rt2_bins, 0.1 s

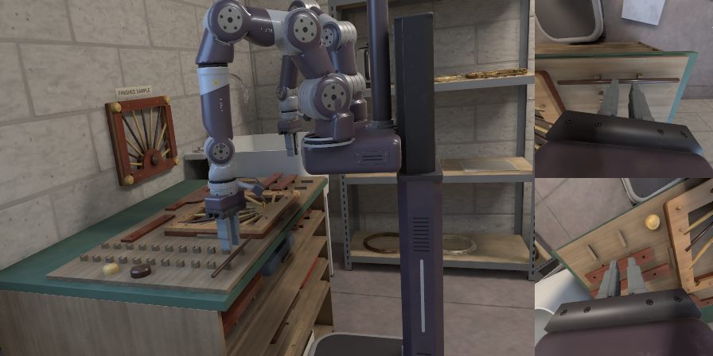R 285 -329 156, -1 1 -100, 29 96 1, 17. L 282 334 67, 0 1 -100, 24 97 1, 21. Base. Camera -120 1217 435, 31 -92 -22, -95 -29 -10

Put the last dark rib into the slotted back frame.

0 128 128 128 128 128 128 208 128 122 128 128 128 167 197 128 128 128
